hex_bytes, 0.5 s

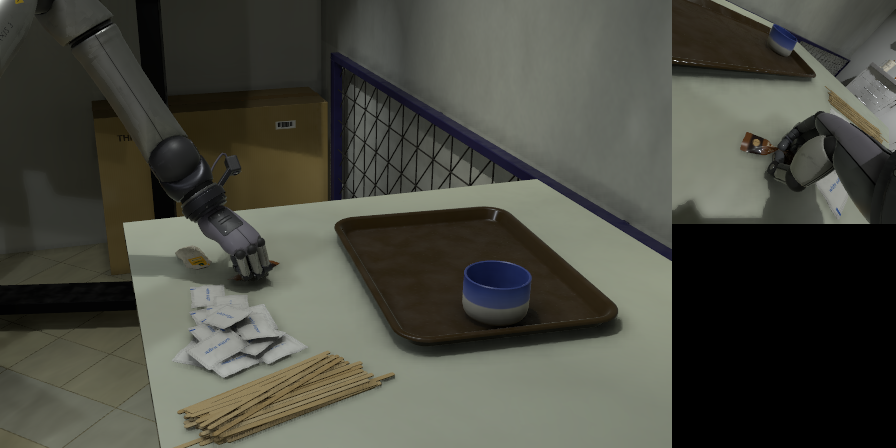R -112 509 1051, 22 96 19, 66 0 -75, 0, tips 15 29 91, 16 42 91, 5 37 62, -8 34 54. Camera 507, 0 38 93, 100 0 0

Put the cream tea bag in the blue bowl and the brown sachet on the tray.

88C81C68E7F87FE81CFFF7FE7EB80D8008008008018027DA8008017E1
